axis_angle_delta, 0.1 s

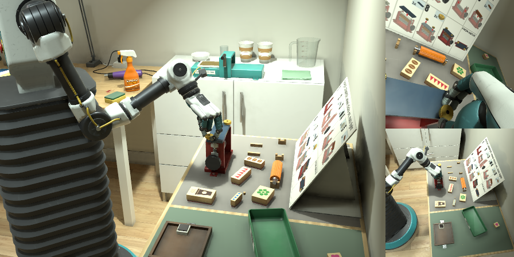R 442 -324 133, -1 1 -100, 45 -89 -1, 19, tips 15 28 124, 23 62 125, 6 63 124, -10 41 57, -22 41 51. Base. Camera -113 -1438 728, 37 83 -42, 90 -42 -4

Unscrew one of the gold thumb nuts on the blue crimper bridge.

position: -0.1 -0.1 0.0; rotation: 0.00 -0.02 1.00 29.5; gripper: 0.4; thumb: 0.0 1.5 -0.4; index: -0.1 -0.8 -0.2; middle: 0.0 -0.6 -0.2; ring: -0.1 0.2 -0.1; little: 0.0 0.0 0.0
base: 0.0 0.0 0.0
